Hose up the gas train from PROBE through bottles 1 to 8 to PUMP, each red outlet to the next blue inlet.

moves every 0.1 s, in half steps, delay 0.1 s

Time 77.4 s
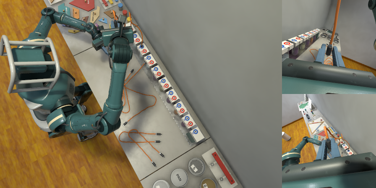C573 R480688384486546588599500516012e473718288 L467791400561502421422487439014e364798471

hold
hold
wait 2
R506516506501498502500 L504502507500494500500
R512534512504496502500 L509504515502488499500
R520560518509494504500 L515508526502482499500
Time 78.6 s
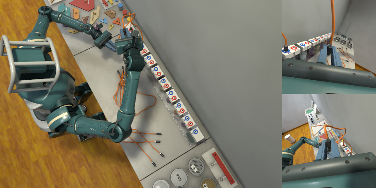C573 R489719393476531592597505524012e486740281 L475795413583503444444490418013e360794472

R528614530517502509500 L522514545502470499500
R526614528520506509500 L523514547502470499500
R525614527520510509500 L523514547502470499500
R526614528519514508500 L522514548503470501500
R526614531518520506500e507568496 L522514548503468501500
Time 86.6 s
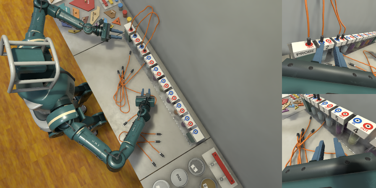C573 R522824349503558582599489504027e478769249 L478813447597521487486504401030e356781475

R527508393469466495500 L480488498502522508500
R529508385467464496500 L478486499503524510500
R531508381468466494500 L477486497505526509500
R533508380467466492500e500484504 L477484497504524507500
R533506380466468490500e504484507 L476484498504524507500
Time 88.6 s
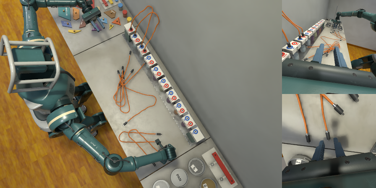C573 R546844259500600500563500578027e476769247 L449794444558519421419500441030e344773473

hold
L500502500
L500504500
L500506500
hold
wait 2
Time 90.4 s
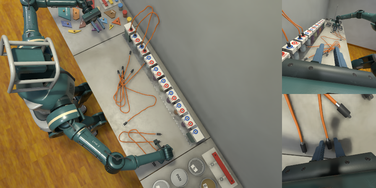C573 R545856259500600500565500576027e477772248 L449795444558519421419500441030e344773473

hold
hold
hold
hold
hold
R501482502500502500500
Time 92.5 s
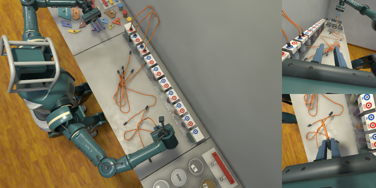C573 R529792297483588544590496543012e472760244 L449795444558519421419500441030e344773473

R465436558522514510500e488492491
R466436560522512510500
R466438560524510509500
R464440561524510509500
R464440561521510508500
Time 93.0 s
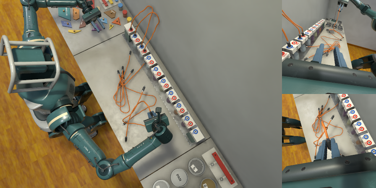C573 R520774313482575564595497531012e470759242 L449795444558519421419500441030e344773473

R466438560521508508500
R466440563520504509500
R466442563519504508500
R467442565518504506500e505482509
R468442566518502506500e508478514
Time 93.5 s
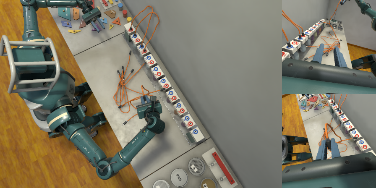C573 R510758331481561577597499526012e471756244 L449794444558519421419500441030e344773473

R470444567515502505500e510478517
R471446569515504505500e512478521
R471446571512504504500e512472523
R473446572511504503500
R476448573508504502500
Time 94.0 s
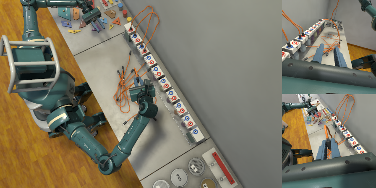C573 R501741352481550584597500522012e475749250 L449795444558519421419500441030e344773473

R476450573508504502500
R479450573507504500500
R480450575504504500500
R480450575503504501500
R482452574503504501500e505452555
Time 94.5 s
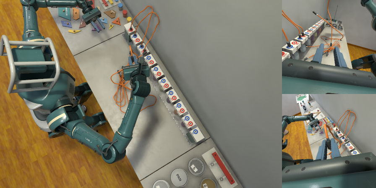C573 R495728371483547586598500519012e479738264 L449795444558519421419500441030e344773473

R483454569e501454556
R487460559e499462552
R490470546e500474542
R493480530
R497490514500500500500
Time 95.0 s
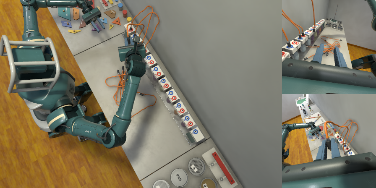C573 R492719385484547587598500518012e479729276 L449795444558519421419500441030e344773473

hold
hold
R500500500
hold
hold
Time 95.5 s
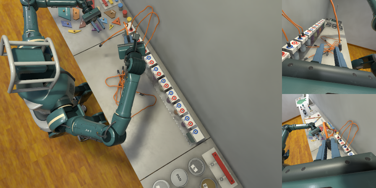C573 R492718386484547587598500518012e479728277 L449795444558519421419500441030e344773473

hold
hold
hold
hold
hold
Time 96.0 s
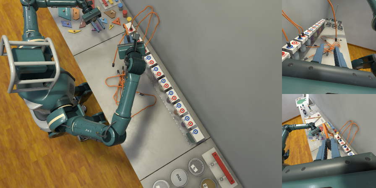C573 R492718386484547587598500518012e479728277 L449795444558519421419500441030e344773473

hold
hold
hold
hold
hold
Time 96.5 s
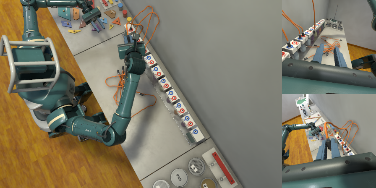C573 R492718386484547587598500518012e479728277 L449795444558519421419500441030e344773473

hold
hold
hold
hold
hold
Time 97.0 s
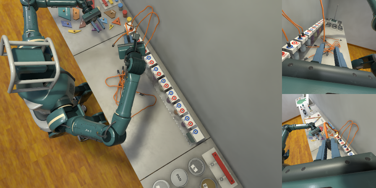C573 R492718386484547587598500518012e479728277 L449795444558519421419500441030e344773473

hold
hold
hold
hold
hold
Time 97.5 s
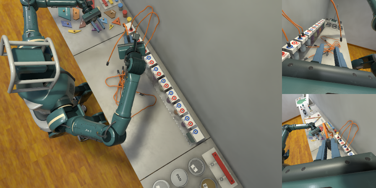C573 R492718386484547587598500518012e479728277 L449795444558519421419500441030e344773473

hold
hold
hold
hold
hold
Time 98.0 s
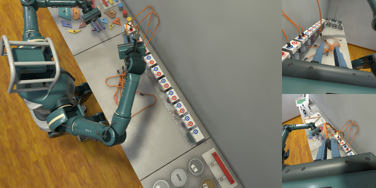C573 R492718386484547587598500518012e479728277 L449795444558519421419500441030e344773473

hold
hold
hold
hold
hold
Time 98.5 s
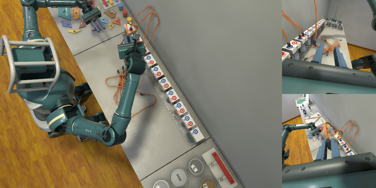C573 R492718386484547587598500518012e479728277 L449795444558519421419500441030e344773473

hold
hold
hold
hold
hold
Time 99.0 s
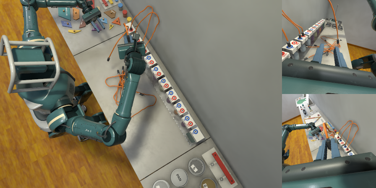C573 R492718386484547587598500518012e479728277 L449795444558519421419500441030e344773473

hold
hold
hold
hold
hold
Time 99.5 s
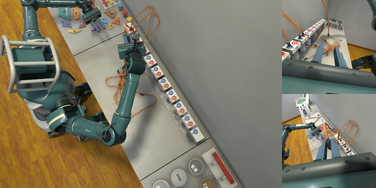C573 R492718386484547587598500518012e479728277 L449795444558519421419500441030e344773473

hold
hold
hold
hold
hold
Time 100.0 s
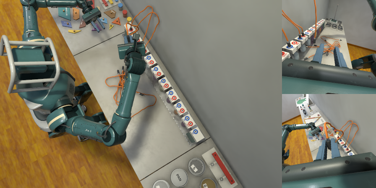C573 R492718386484547587598500518012e479728277 L449795444558519421419500441030e344773473

hold
hold
hold
hold
hold
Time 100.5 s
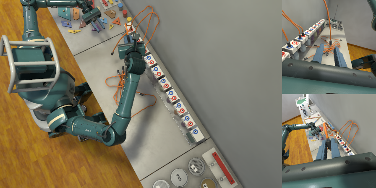C573 R492718386484547587598500518012e479728277 L449795444558519421419500441030e344773473

hold
hold
hold
hold
hold
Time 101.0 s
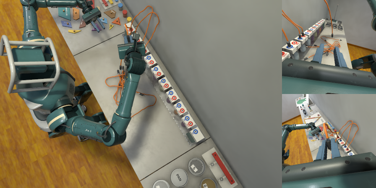C573 R492718386484547587598500518012e479728277 L449795444558519421419500441030e344773473

hold
hold
hold
hold
hold
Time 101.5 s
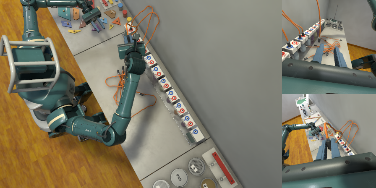C573 R492718386484547587598500518012e479728277 L449795444558519421419500441030e344773473

hold
hold
hold
hold
hold
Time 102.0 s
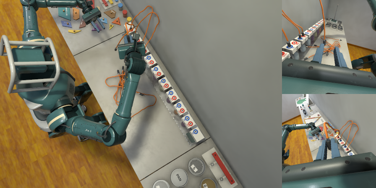C573 R492718386484547587598500518012e479728277 L449795444558519421419500441030e344773473

hold
hold
hold
hold
hold
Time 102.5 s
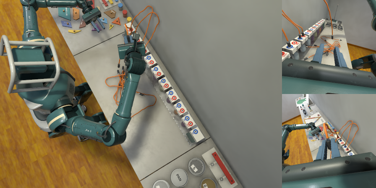C573 R492718386484547587598500518012e479728277 L449795444558519421419500441030e344773473

hold
hold
hold
hold
hold
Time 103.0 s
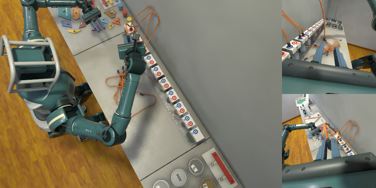C573 R492718386484547587598500518012e479728277 L449795444558519421419500441030e344773473

hold
hold
hold
hold
hold
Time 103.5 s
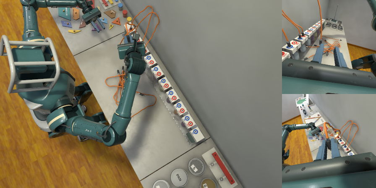C573 R492718386484547587598500518012e479728277 L449795444558519421419500441030e344773473

hold
hold
hold
hold
hold
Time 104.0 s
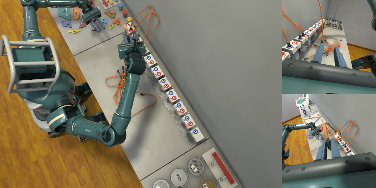C573 R492718386484547587598500518012e479728277 L449795444558519421419500441030e344773473

hold
hold
hold
hold
hold
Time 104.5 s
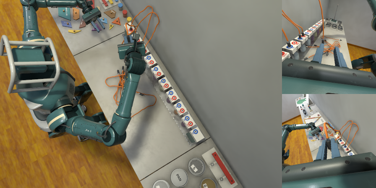C573 R492718386484547587598500518012e479728277 L449795444558519421419500441030e344773473

hold
hold
hold
hold
hold
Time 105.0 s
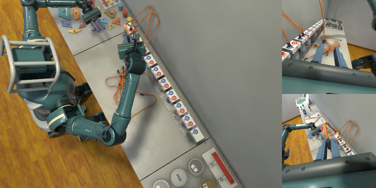C573 R492718386484547587598500518012e479728277 L449795444558519421419500441030e344773473

hold
hold
hold
hold
hold
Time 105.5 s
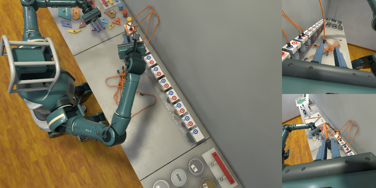C573 R492718386484547587598500518012e479728277 L449795444558519421419500441030e344773473

hold
hold
hold
hold
hold
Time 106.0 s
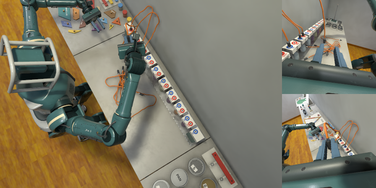C573 R492718386484547587598500518012e479728277 L449795444558519421419500441030e344773473

hold
hold
hold
hold
hold
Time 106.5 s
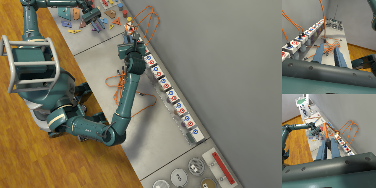C573 R492718386484547587598500518012e479728277 L449795444558519421419500441030e344773473

hold
hold
hold
hold
hold
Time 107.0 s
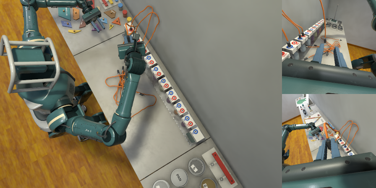C573 R492718386484547587598500518012e479728277 L449795444558519421419500441030e344773473

hold
hold
hold
hold
hold
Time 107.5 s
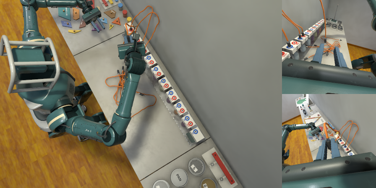C573 R492718386484547587598500518012e479728277 L449795444558519421419500441030e344773473

hold
hold
hold
hold
L512514488496498500500
L524530474489498502500
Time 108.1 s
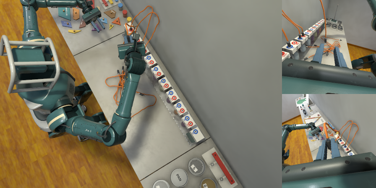C573 R492718386484547587598500518012e479728277 L450796443558518421420500441030e345773474

L540548455485496502500e542514507
L555560441480494502500e561522508
L561560431480496502500
L561554431483496503500
L549534442489496502500
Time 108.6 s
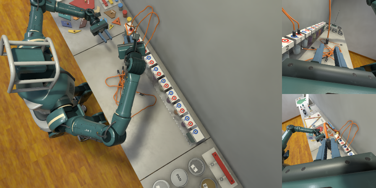C573 R492718386484547587598500518012e479728277 L463809428560507421421489439030e361781475

L534516459
L517504478
L505502492
hold
hold
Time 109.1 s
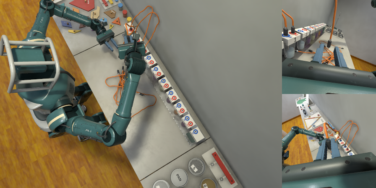C573 R492718386484547587598500518012e479728277 L469813421562505421422487438030e365784475

L508504486
L515508475
L519508470
L520506471497500499500e528504497
L521502469e528502497
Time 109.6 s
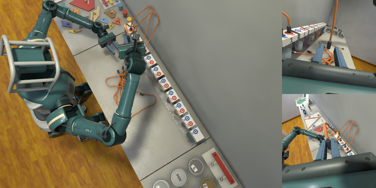C573 R492718386484547587598500518012e479728277 L473815415561504421422486439030e371786474

L522502470e523508495
L518502475
L513502483
L508500490
L504500495
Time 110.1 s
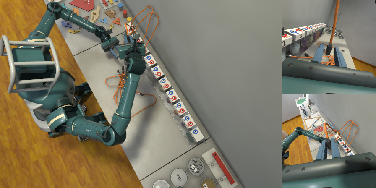C573 R492718386484547587598500518012e479728277 L477815409561504421422486439030e376788473

hold
hold
L500500500500500500470
hold
hold
hold
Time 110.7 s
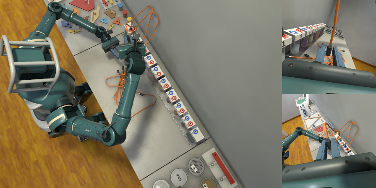C573 R492718386484547587598500518012e479728277 L478815408561504421422486439014e376788473

hold
hold
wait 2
R506518506505500501500 L504496507505494504500
R510538513511500503500 L509492515510486505500
R519564519518500506500 L516488523515478510500
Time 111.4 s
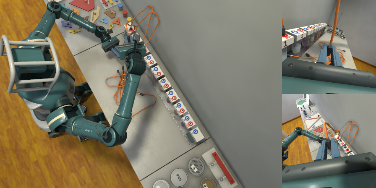C573 R493722387483543589598501518012e481731276 L479814410565508425426487434013e375786473

R523584526522500505500 L520484530519470516500
R525602529525504506500 L522484536520462518500
R525612529526508505500 L523482538518458517500
R525620529524512502500e521574488 L522480540514454515500
R524620528523518500500 L520480541512452512500
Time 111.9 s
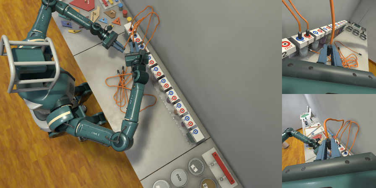C573 R500754396489520597599501511012e488751272 L485809421586532460461491409013e373770475

R522618524520526498500 L520484541508452505500
R527612521519532496500 L522486540506454499500
R529600520516536495500 L522490540503458493500
R529590520511538496500 L524494539503462489500
R534580522510540497500 L525496538504466484500
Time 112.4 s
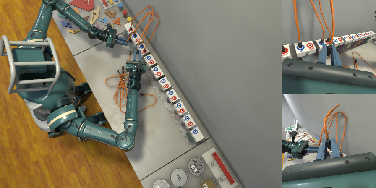C573 R507781402517506598599498483012e491763275 L490806431595530495496495400013e377770474

R539578523508544498500 L530498538505468481500
R548582525509550499500 L538506540505470478500
R552582527507554500500 L544514541507470477500
R555582530504554502500 L547526539507474477500
R555576532499550503500 L547534532506480480500
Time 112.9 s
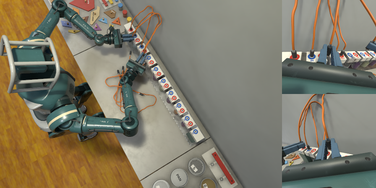C573 R520803409560500580580500440012e495773298 L501809442597509524524499403013e388784470

R542556526499536503500 L538534521506488487500
R527536518498522504500 L526528512
R514516508 L513514506502498499500
R504502502500504500500
hold
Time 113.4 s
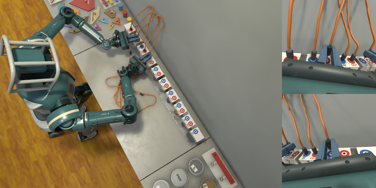C573 R526813413574502567567500426012e494779310 L507815446595503530530501405013e394790467

hold
hold
R502500499
hold
R502500499
R502500499
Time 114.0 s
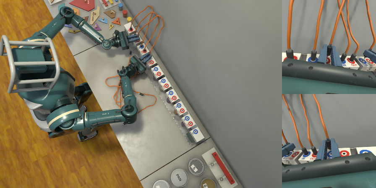C573 R527813413574502567567500426012e494779310 L507815446595503530530501404013e394790467

hold
hold
R498504501 L500506500
R497510499 L500512500
R497514499 L500514500
R500514500 L500514500
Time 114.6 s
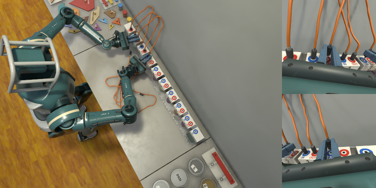C573 R526814413574502567567500426012e494781310 L507817446596503530530501404013e394791466

R500514500 L500516500
R498516501 L500518500
R502522499 L500522500
R502528499 L500526500
R502532499 L500534500
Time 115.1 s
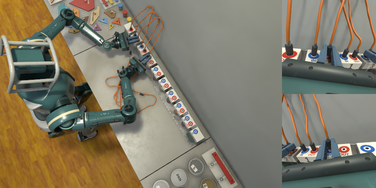C573 R526817413574500567567500426012e493783311 L507819446595500530530501405013e394794465

R502538499 L500540500
R502542499 L500544500
R502538499 L500538500
hold
R502536499 L500536500
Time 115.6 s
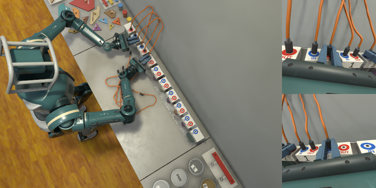C573 R526818413574498567567500426012e493785312 L507820446595499530530501405013e395795465

R502524499 L500526500
R502512499 L500514500
R502504499 L500504500
R502496499 L500496500
R502494499 L500494500
